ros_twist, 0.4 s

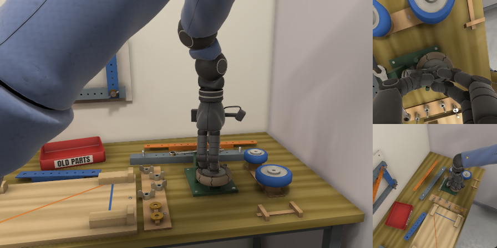R 416 -703 69, -1 0 -100, -87 49 1, 0, tips 0 -13 159, 15 14 161, -15 3 157. Base. Camera -316 -415 434, 91 -28 -30, -30 -95 -2

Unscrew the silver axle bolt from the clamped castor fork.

twist: {linear: {x: -0.016, y: 0.000, z: 0.000}, angular: {x: 0.02, y: -0.01, z: 1.86}}
gripper: {position: 0.000}
thumb: {thumb_x: 0.000, thumb_y: 0.000, thumb_z: 0.000}
index: {index_x: 0.000, index_y: 0.000, index_z: 0.000}
middle: {middle_x: 0.000, middle_y: 0.000, middle_z: 0.000}
cmd_vel: {linear: {x: 0.000, y: 0.000}, angular: {z: 0.000}}
